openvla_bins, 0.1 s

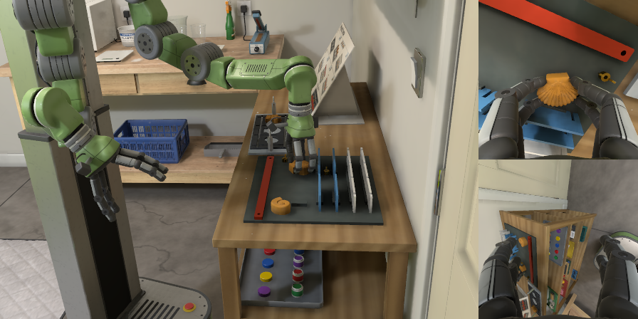R -222 71 1096, 65 70 30, -76 59 27, 126, tips 18 -74 147, 18 74 147, -18 74 147, -18 -74 147. L 168 13 1393, 6 90 42, -18 -41 90, 35, tips 19 26 146, 18 -25 145, -18 -29 146, -18 38 147. Base. Camera 640, -6 -90 -42

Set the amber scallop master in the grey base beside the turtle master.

128 128 128 128 128 128 255 128 128 128 128 128 128 128 128 128 128 128 128 128 117 125 128 128 129 40 128 128 128 128 128 128 128 128 128 128 128 128 128 128 128
